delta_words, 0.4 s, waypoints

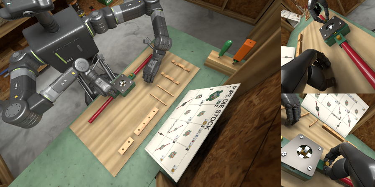R -233 679 319, 11 99 -2, 75 -9 -65, 7, tips 15 36 123, 23 59 125, 5 58 124, -10 43 56, -22 42 51. L -18 716 436, 0 100 0, 64 0 77, 35, tips 15 -22 124, 21 -72 125, 4 -72 125, -13 -73 122, -28 -75 109. Base. Camera 742, -9 91 40, 99 10 0

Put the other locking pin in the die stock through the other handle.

R right 1 down 6 away 1 close 7t501514495i499492497m501496499r500500500l501499501 L down 4 tipaway 0 open 3t500501500i500497501m500499500r500500500l500500500 B500500500
